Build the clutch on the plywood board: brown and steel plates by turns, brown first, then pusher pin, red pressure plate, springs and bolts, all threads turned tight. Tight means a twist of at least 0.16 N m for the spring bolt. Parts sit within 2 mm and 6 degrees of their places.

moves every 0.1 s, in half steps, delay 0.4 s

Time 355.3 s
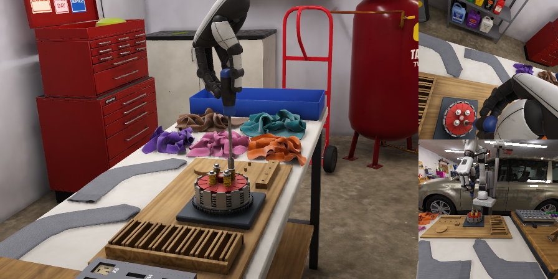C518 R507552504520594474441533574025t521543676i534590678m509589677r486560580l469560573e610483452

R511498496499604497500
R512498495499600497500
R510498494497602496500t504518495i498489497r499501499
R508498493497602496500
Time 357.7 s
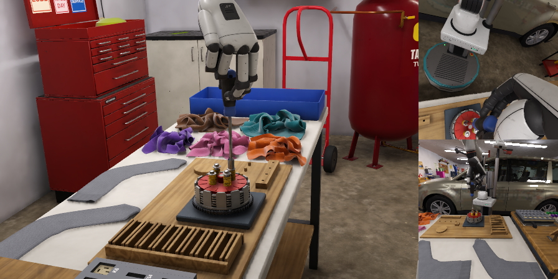C518 R508552503485594529544533417025t522543676i534590678m509589677r485561579l469560573e589494462

R506498505500422500500t500498500i500502500m500503500
R506498505501410498500t500497500i500503500m500504500
R505500507503402499500t499497500m500504500
R503500508503398499500t500498500m500502500
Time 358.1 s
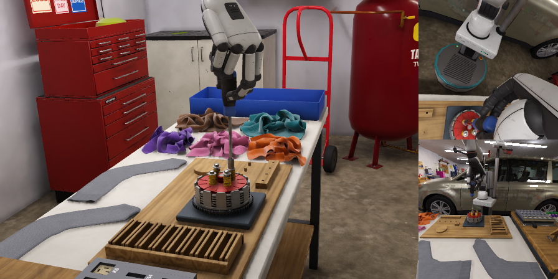C518 R508552503476594523567533434029t522541677i534592678m509590678r485561579l469560573e590494461

R503498508501398498500r500500504l501497504
R503498508501396498500r501498505l500498504
R501498507503396499500t499500500r501497510l500499506
R497496505504396500500r500499506l500499503
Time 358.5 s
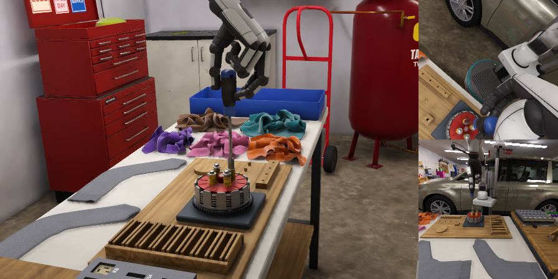C518 R508552503466594501594534495036t522538677i534595678m509595678r485561579l469560573e593491458

R496496505502398501500r499500505l501500502
R496496503502398501500r500500503l501500502
R496498503502398501500r500499504l501500502
R496496500501400503500r500500503l500500502
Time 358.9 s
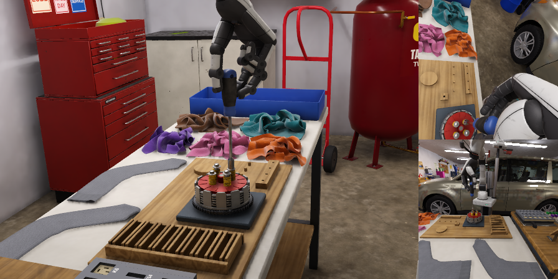C518 R508552504474594479575533557036t522538677i534595678m509595678r486558588l469558578e597488455

R496496500503398504500r500499502l500500502
R496496498502400505500l500500502
R496496498500404504500
R497498496501408503500l501499501
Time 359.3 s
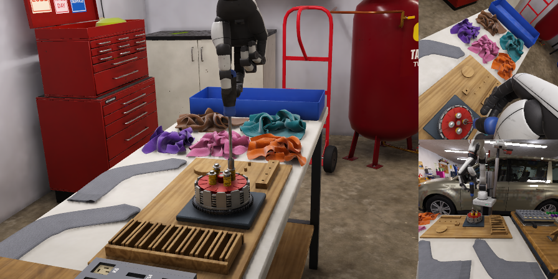C518 R508552504501594466504534594036t521538677i534595678m509595678r486558593l469557581e606484452

R497498496500412504500
R498496495500416504500l501499501
R500496496500416504500l500499501
R501498494498416504500
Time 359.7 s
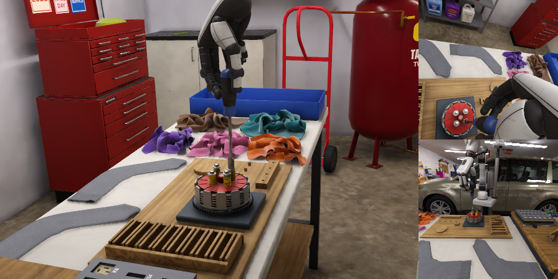C518 R507552504524594475439534571036t521538677i534595678m509595678r486557594l469557583e609483452

R503500493497416501500
R503498495497416501500
R503498493497414501500
R505498494499414502500
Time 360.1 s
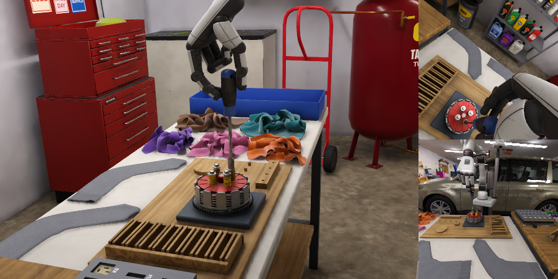C518 R507552503533594495408534519036t521538677i534595678m509595678r486557594l470555584e608484455

R507498495498416499500
R507498495498416499500
R506500496498416499500
R509500495499418497500
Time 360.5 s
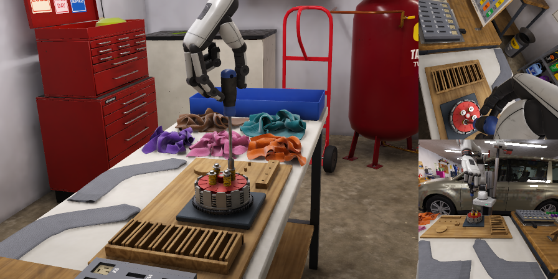C518 R507552503531594514412534465036t521538677i534595678m509595678r486557594l469555584e604486457

R509500495499416497500
R508500497497418496500
R507498499497430496500
R506500501500446496500
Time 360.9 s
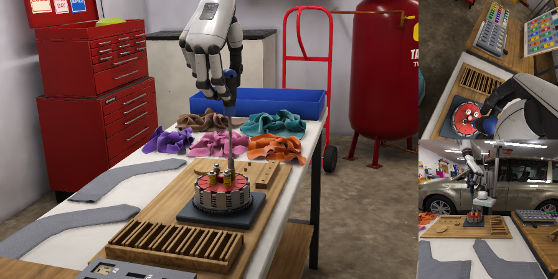C518 R508552503516594530451534420036t521538677i534595678m509595678r486557594l469555584e599489461

R504500500500468496500
R503500499
hold
hold
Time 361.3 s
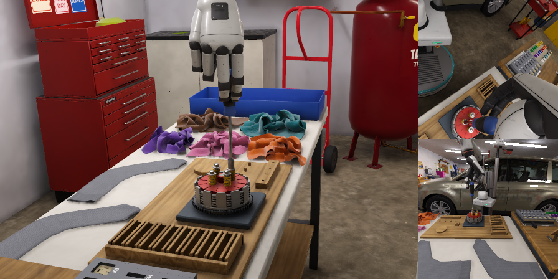C518 R508551503497594534502534406036t521538677i534595678m509595678r486557594l469555584e594492462

Rt500505500i499494500m500496500
hold
Rt500505500i500494500m500496500
Rt500499500i500494500m500501500
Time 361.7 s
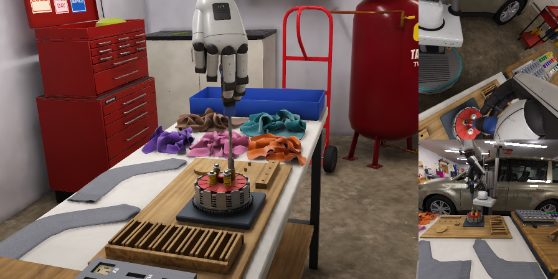C518 R508552503496594533512533406036t521538677i534595678m509595678r486557594l469555584e592493463

Rt500502499i500498499m500499499
Rt501510497i499496498m500496498r500501497l501500498
Rt502516496i499495498m499494498r500500496l501501496
Rt501511498i499495499r500500496
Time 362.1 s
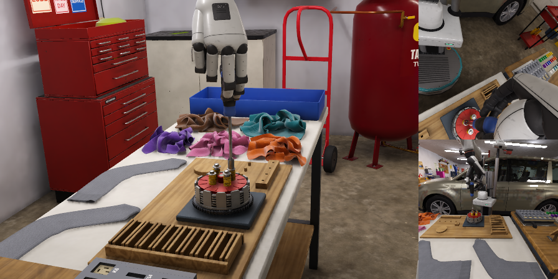C518 R508552503496594533511533406028t521541677i534589678m509592678r486557594l469555584e591493463

Rt501512497i499494498r500500496l501501496
Rm500494498r500500496l501501497
R503498499502510501500i499493498r500501496l501501497
R501498498502530501500r500501496l500501497
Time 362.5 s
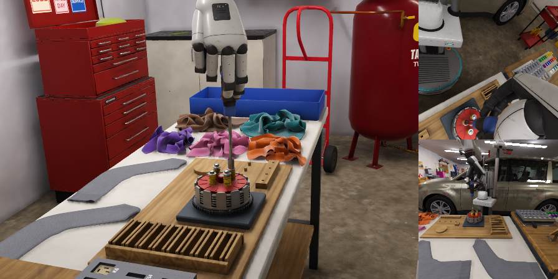C518 R508552503496594533511533406026t522543676i534589678m509591677r486557590l470556581e591493463

R498498499500552500500t501513497m500493498r500501496l500501497
R496498503499568502500t501515496i499492498r499501496l500501497
R496498503501578503500t501516496i498491498m500492498r499501497l500501497
R498498504501584503500t501517495m500491497r499501497
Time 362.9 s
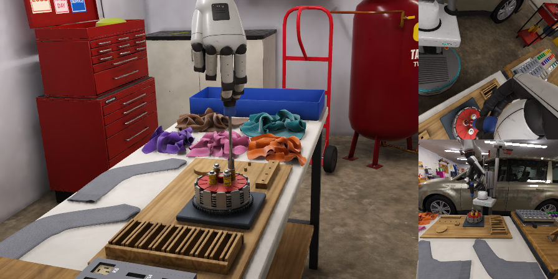C518 R508552503500594534501534406026t521543676i534589678m509591677r486558585l470558577e592493463

R498498504501586503500r500502498
R499498506503584504500i499491497
R499498506503584504500
R501498507504588502500
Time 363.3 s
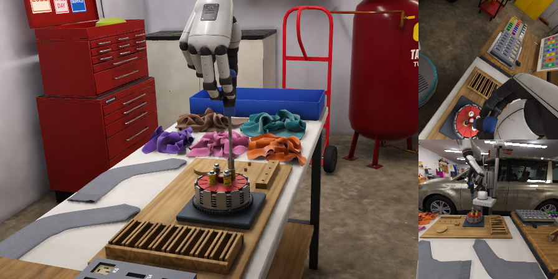C518 R507552503519594528450534420025t521543676i533588678m509591677r486559581l469559573e596490462

R503498508502586501500
R503498508502586501500
R503498508504586502500
R506498505504584500500
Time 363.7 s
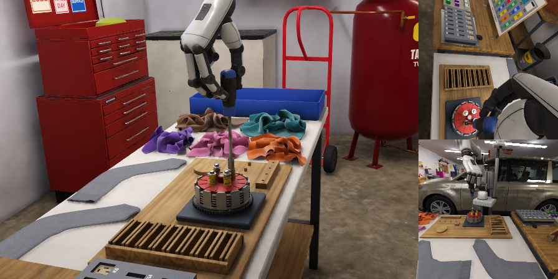C518 R507552503532594511412534468025t521543676i534588678m509591677r486560580l469559573e603487459

R506498505503586499500
R506498505503586499500
R509498504503586499500
R510498503501590498500
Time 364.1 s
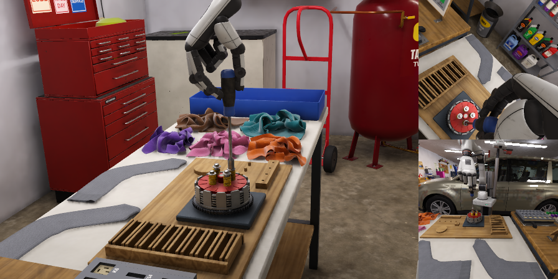C518 R507552504532594490410533528025t521543676i534588678m509591677r486560580l469559573e608484454

R510498503501590498500
R510498503501594498500
R511498501499598497500
R512498499499602497500t503517496r499501499
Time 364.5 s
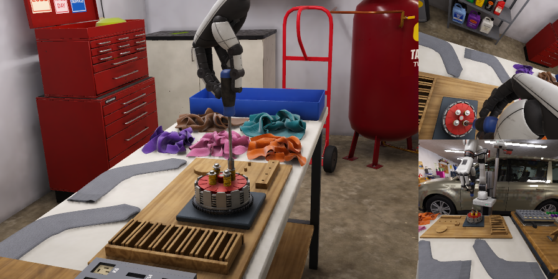C518 R507552504518594472448533579025t521543676i534588678m509591677r486560580l469559573e610483452

R511498496499602497500
R512500495499604497500
R510500494497604496500
R508500493496602498500
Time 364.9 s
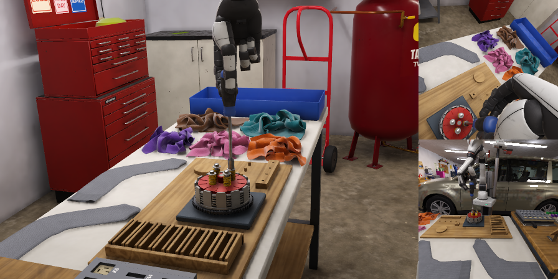C518 R508552504494595468514533593025t521543676i534588678m509591677r486560580l469559572e607484451

R506500492496604498500
R504500491496602498500
R504500491496602498500
R503500490497602501500
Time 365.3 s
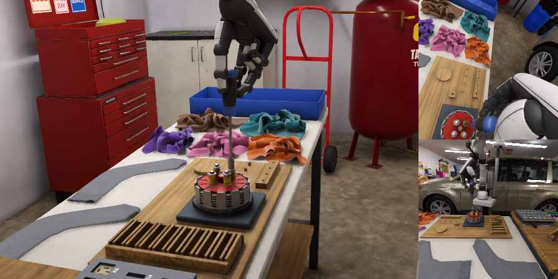C518 R508552504472594482576533555025t521543676i534588678m509591677r485560579l469559572e600487454

R500500491497602501500
R499500493497598501500
R498500495497592501500
R500498496498580504500
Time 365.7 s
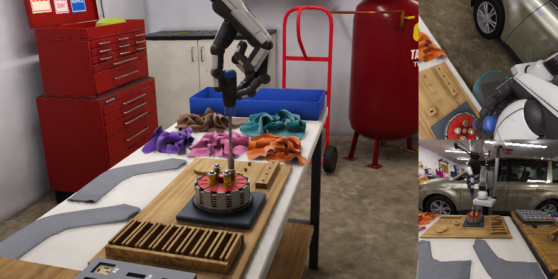C518 R509552503467594507593533485025t521543676i534588678m509591677r485560579l469559572e592492458

R499498497498568504500
R501498498498548504500
R501498498499522502500
hold
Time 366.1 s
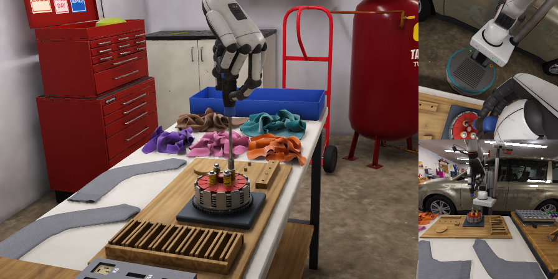C518 R508552503480594526562533429025t521543676i534588678m509591677r485560579l469559572e589494461

hold
hold
R504498502t501510497i499495498m500495498
R503498504501496503500t500502500i500499500m500499500
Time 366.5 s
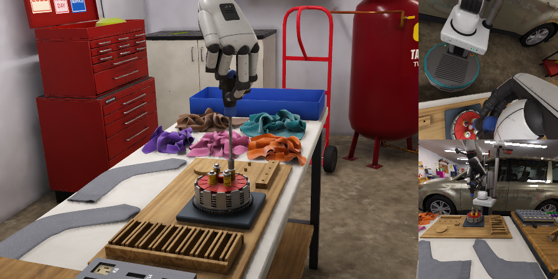C518 R508552503486594530544533417025t521543676i534588678m509591677r485560579l469559572e589494462

R503498504499478502500t500499500i500501500m500501500
R505498503500456500500t500499500i500501500m500502500
R505500503502436501500t500498500i500502500m500503500
R507500503502422501500t500498500i500503500m500503500
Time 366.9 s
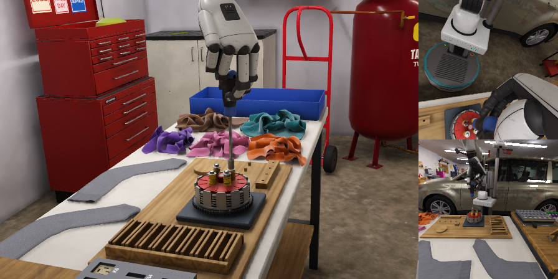C518 R508552503484594529545533417026t521542676i534588678m509591677r485560579l469559572e590494462

R506498505501412498500t500497500i500503500m500503500
R505498507501402498500m500501500
R504498506501400498500i500503500r500499502l500499502
R503498508503398499500r501499505l500498505
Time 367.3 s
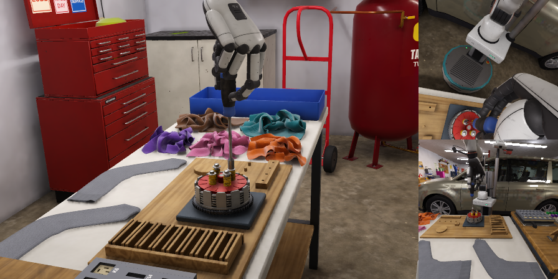C518 R508552503473594521572534439031t521540677i534591678m509593678r485560579l469559572e590494461

R502498510503396499500r501498505l500498504
R501498507503396499500i499500500r501498509l501498507
R497498505503396499500r499499507l501499506
R497496505502398501500r499499506l501499506
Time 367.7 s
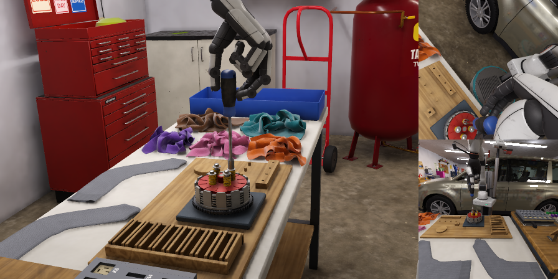C518 R508552504467594494593534514036t521538677i534595678m509595677r486559582l469558575e594490457

R496496503502398501500
R496496503504398502500r500500503
R496498500503398504500
R496496500501398503500r500500501
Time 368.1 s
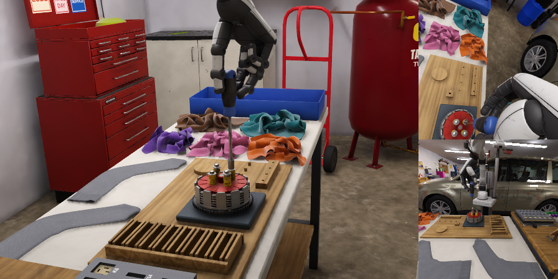C518 R508552504479594474563533570036t521538677i533595678m509595677r486558590l469556582e599487454

R496496500501400503500
R496496498500404504500
R497498496500410504500
R498496495500414504500
